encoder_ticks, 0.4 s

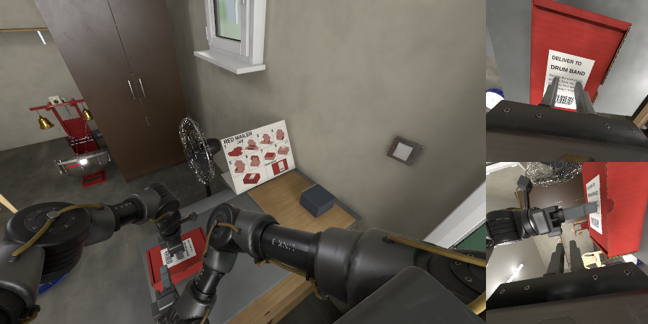R joints 63 -16 -140 87 -12 -115 58, 470 57 1009, 100 1 -5, -5 0 -100, 12. L joints 80 -9 -122 54 -59 8 -110, 559 11 940, 0 0 -100, -100 -3 0, 31. Torso joints 935. Base. Camera 126 -38 1644, 71 -35 -62, -44 -90 0
2761,1868,461,3033,1910,739,2710,12,2953,1945,663,2662,1373,2143,797,31,935,0,0,2048

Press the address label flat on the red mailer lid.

2761,1869,460,3034,1910,739,2712,12,2973,2011,676,2746,1373,2119,804,30,935,0,0,2048
